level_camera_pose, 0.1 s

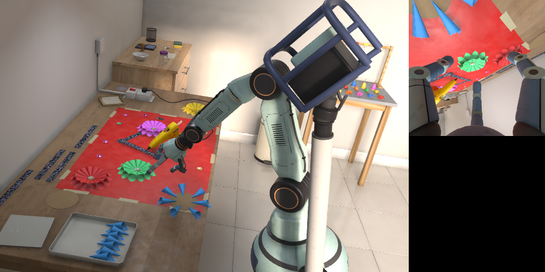R -67 833 1359, -47 82 33, -88 -47 -8, 86, tips 0 -56 146, 60 35 148, -24 14 147. Base. Camera 1722, 6 45 89, 99 -13 0
R483708590453582533412453492086t500500500i500500500m500500500 B500500500

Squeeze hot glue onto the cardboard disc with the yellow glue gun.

R471710600440571537422439489090i505504499
